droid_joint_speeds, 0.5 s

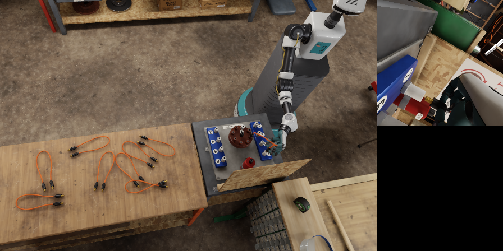R joints 45 -1 58 -60 -35 -25, 739 -335 964, 39 -90 -20, 92 40 0, 2, tips 17 36 105, 18 60 108, 6 45 63, -10 43 56, -22 42 51. Torso joints 290. Base. Camera 1358 -888 2387, -45 6 -89, -5 99 10

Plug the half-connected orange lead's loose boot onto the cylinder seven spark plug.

[-0.02, 0.01, -0.05, -0.08, 0.04, 0.12, 1.00, 0.000, 0.000, 0.000, 0.000, 0.000, 0.000, 0.000, 0.000, 0.000, 0.000, 0.000, 0.000, 0.000, 0.000, 0.000, 0.000, 0.000, 0.000, 0.000]
